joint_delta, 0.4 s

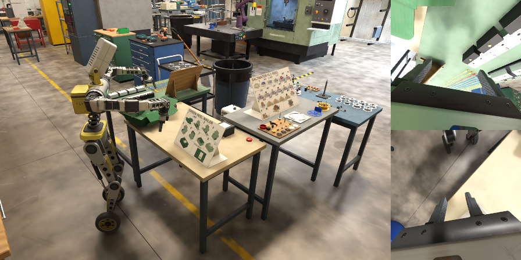R joints 97 31 -109 80 108 -83 50, 475 -161 175, -20 1 -98, 7 100 0, 44. L joints 76 89 -84 71 74 -60 41, 398 706 196, 28 37 -88, -80 60 0, 110. Torso joints 469. Base. Camera 498 -1922 1120, 12 87 -48, 99 -13 0

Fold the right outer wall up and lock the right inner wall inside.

R500499500499500499500500 L500501500501500501500500 B511499389
